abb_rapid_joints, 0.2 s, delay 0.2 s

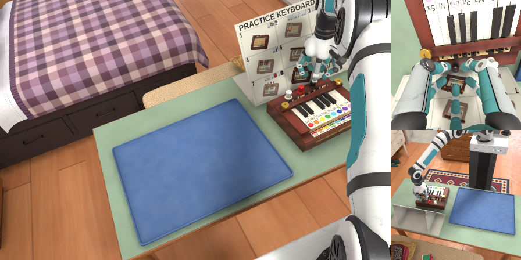R joints 33 67 52 0 61 -64, 662 -388 121, 0 0 -100, 85 52 0, 44, tips 0 -30 146, 29 -9 146, 18 24 146, -18 24 146, -27 -9 146. Torso joints 765. Base. Camera 46 195 826, 63 -14 -77, -36 -92 -13
MoveAbsJ [32.8,67.3,51.6,0.0,60.7,-64.2], vmax, fine, tool0;
g_MoveTo 43.6;
Set_thumb [0.0,-29.9,146.3];
Set_index [28.5,-9.4,146.4];
Set_middle [17.7,23.9,145.9];
Set_ring [-17.8,23.8,146.2];
Set_little [-27.5,-9.3,146.0];
Set_torso [764.6];
Set_base [0.0,0.0,0.0];

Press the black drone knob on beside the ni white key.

MoveAbsJ [32.8,56.8,62.2,0.0,60.8,-64.1], vmax, fine, tool0;
g_MoveTo 45.3;
Set_thumb [0.0,-30.4,146.3];
Set_index [29.4,-9.8,146.5];
Set_middle [18.3,24.4,146.1];
Set_ring [-18.8,24.7,145.9];
Set_little [-28.3,-9.8,146.3];
